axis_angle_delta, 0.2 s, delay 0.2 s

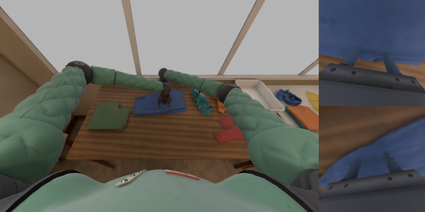R 891 -35 47, 0 0 -100, 4 -100 0, 70. L 708 -41 48, 0 0 -100, 3 -100 0, 70. Base. Head 0 52. Camera 143 0 793, 61 0 -80, 0 -100 0

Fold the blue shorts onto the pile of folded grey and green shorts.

right position: 0.1 0.0 -1.9
left position: -0.3 0.0 -1.8
base: 0.0 0.0 0.0
head: 0.1 -0.1
